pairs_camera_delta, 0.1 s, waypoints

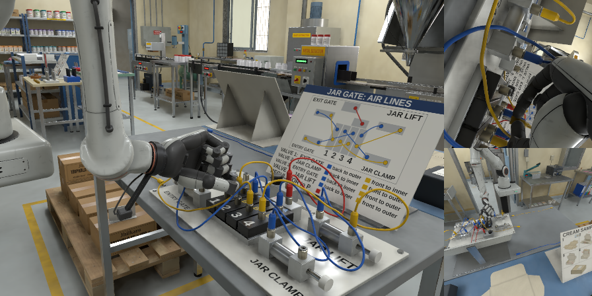R 40 80 767, 94 35 5, 6 -30 95, 0, tips 22 52 156, 27 78 159, 9 64 87, -14 62 78, -32 60 71. Base. Camera 390, 2 -96 -29

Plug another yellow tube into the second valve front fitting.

position x=+0 y=+4 z=+2 rotation rx=+2.5 ry=+0.2 rz=-0.4 grip=+1 thumb thumb_x=+4 thumb_y=+14 thumb_z=-7 index index_x=+2 index_y=-15 index_z=-9 middle middle_x=+0 middle_y=+0 middle_z=+1 ring ring_x=+0 ring_y=+0 ring_z=-1 little little_x=+1 little_y=+0 little_z=+0 | base forward=+0 left=+0 turn_left=+0.0
